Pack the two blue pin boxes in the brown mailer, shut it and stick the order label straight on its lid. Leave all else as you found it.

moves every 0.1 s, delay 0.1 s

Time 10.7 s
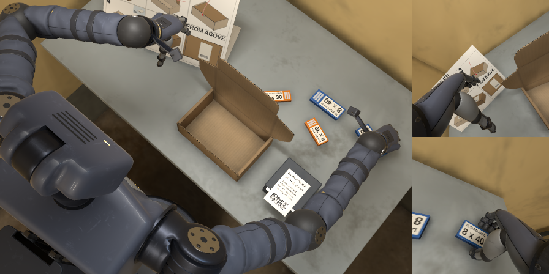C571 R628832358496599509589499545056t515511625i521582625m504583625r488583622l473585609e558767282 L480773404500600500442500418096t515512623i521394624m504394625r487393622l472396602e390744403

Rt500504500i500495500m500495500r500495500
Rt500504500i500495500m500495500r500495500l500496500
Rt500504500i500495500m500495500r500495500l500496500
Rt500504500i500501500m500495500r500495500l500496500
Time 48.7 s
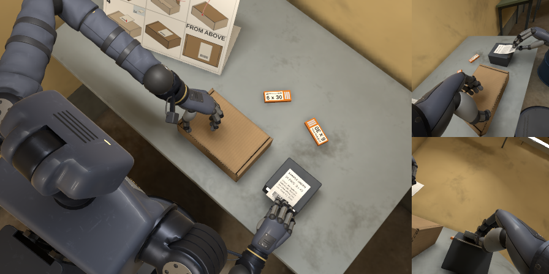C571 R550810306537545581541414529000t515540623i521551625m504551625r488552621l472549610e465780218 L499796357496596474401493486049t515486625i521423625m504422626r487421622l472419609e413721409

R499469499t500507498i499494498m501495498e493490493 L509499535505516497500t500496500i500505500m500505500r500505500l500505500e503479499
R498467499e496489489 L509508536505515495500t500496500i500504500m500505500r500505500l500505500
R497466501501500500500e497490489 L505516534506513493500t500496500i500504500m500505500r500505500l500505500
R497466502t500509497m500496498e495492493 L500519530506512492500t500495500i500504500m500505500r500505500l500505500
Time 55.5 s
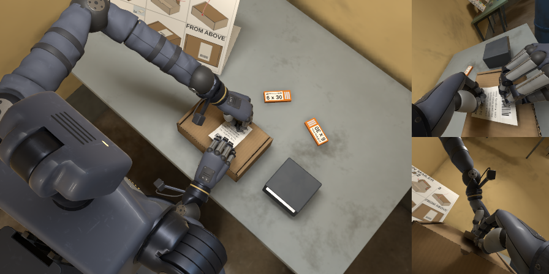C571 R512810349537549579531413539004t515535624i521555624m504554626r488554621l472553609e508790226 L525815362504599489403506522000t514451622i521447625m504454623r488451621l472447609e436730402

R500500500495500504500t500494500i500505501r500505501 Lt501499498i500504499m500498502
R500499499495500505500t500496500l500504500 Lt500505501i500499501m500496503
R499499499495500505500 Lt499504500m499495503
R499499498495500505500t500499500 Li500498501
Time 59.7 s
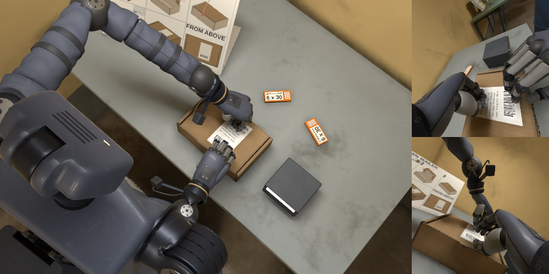C571 R509810343524572565547433557015t515532624i521562626m504562626r487562622l472564609e500786218 L524814362502599489403505522000t514458622i522448626m503450625r488449622l472447609e436728402

R519478474 L483505480t502486495i499508497m501504498
R521474476 L494512493t504473486i498516493m501508496
R519477482 L500511500t505470483i498517491m501509495
R515482488 Lt504481489i500513494m501505497
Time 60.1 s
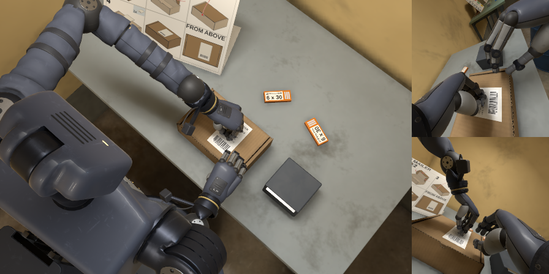C571 R517801333524572565547433557015t515532624i521562626m504562626r487562622l472564609e508777208 L518814355503599489403505522000t513454621i520449625m503451625r488449621l472447609e431733403

R508491494 L499499502t504490494i504509496m501502499
L496493500t502499498i502504499m501499501
R500500501 L487492488t500507502i499498501m501498502
L478495476
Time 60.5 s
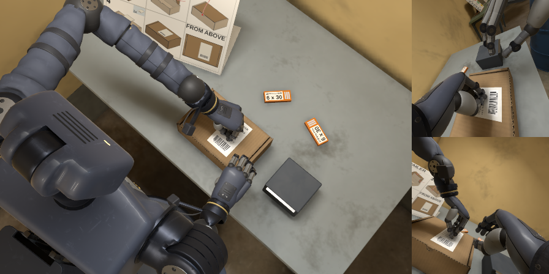C571 R521796329524572565547433557015t515532624i521562626m504562626r487562622l472564609e513773205 L518814355502599489403505522000t514453619i523450625m503452624r488449621l472447609e430733403

L483505480t499505501e489515500
L494513493e498511498
L500512499t502488495i499508496m500504497e501506498
Lt504473487i498515492m501507496e501502499
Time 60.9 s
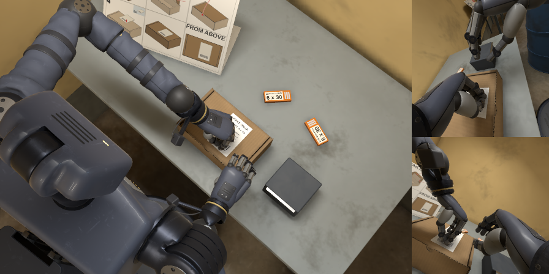C571 R520796329524572565547433557015t515532624i521562626m504562626r487562622l472564609e513774205 L511815349503599489403505522000t513459621i522448626m504451625r488449621l472447609e426738403

L498505501t504470484i498516491m501507496
Lt502481491i497510496m501505499
Lt501494497i498504499m500503500
Lt500503501i500501501m500501501
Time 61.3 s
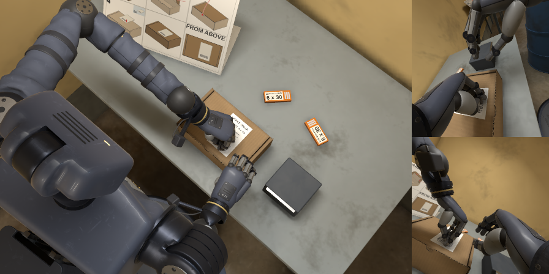C571 R521796329524572565547433557015t515532624i521562626m504562626r487562622l472564609e513773205 L512815348503599489403505523000t514448617i522451624m503451624r488449621l472447609e427738403

R500500500 Lt499511503i500497502m500499501
hold
Lt498509502
hold
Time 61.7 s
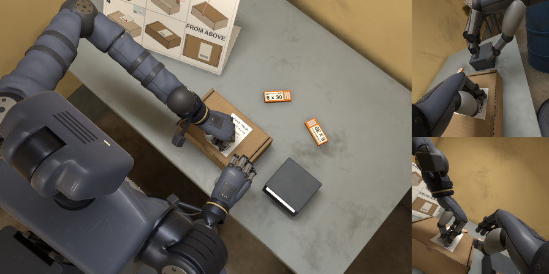C571 R521796329524572565547433557015t515532624i521562626m504562626r487562622l472564609e513773205 L512815348503599489403505523000t514453618i523448626m503452624r488449621l472447609e427738403

Li500499501
Lt498507502
Rt500492500i500509500m500508500r500508500l500508500 L498499501t498508502i500497501m499495502r500498501l500498500
Rt500488500i500513500m500512500r500510500l500511500 L498489502t497517503i501489502m499487503r500492501l499490501
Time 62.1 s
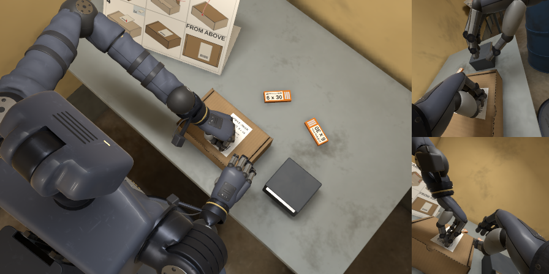C571 R521796329524572565547433557015t515532624i521562626m504562626r487562622l472564609e513773205 L512815348503599489403505523000t515455618i523447626m503453623r488449621l472447609e426738403

Rt500489500r500510500l500510500 L494476505t498524502i501481502m499479502r500482501l499482501
Rr500506500l500506500 L486467510t499522502i500482500m500479501r500478500l500482500
L478465515t501514501m501486499r500485499l501488499
L474466518t501505501i498492498r500493499l501493499e469465511
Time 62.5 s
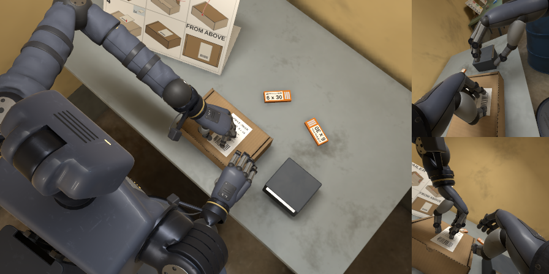C571 R521796329524572565547433557039t515520624i521574626m504574626r487573622l472576610e513773205 L509806351502599489403505522031t512478622i524432629m502432626r488432622l471430610e423731406

L474471517t502500501i498497498e470467508
L479477514e476474504
L487485509e484483502
L495493504t501499501i500500499e495492500
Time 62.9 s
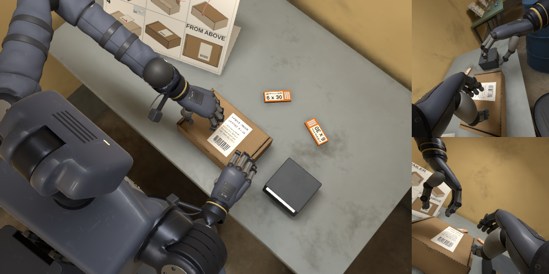C571 R521796329524572565547433557040t515519624i521574626m504574626r487575622l472577610e513773205 L498794358503599489403505522042t514483623i522425626m503426625r488425621l472424609e410719409

Le499499500
hold
Lt500499500
Lt501499501i499501500m501500500
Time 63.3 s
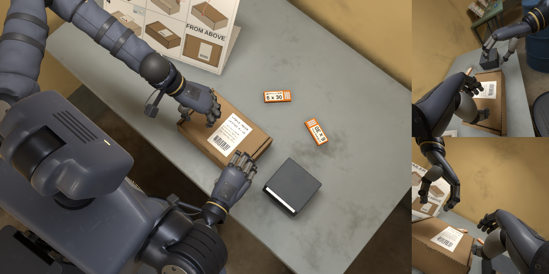C571 R521796329524572565547433557040t515519624i521574626m504574626r487575622l472577610e513773205 L497792359502599489403505522041t514482624i522425626m503426625r488425621l472423609e408717409

hold
hold
hold
hold
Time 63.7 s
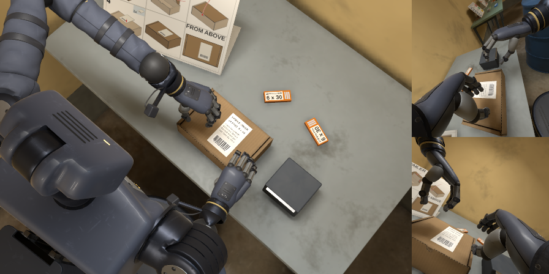C571 R521796329524572565547433557040t515519624i521574626m504574626r487575622l472577610e513773205 L497792359502599489403505522040t515481625i521426625m504426625r488425621l472423609e408717409

hold
hold
hold
hold
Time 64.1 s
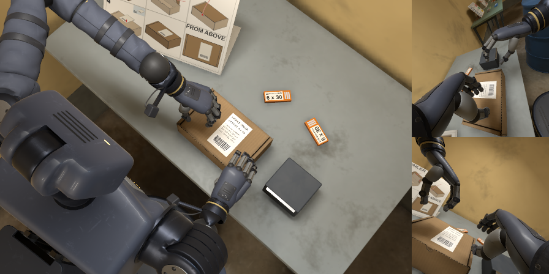C571 R521796329524572565547433557040t515519624i521574626m504574626r487575622l472577610e513773205 L497792359502599489403505522040t515481625i521426625m504426625r488425621l472423609e408717409

done
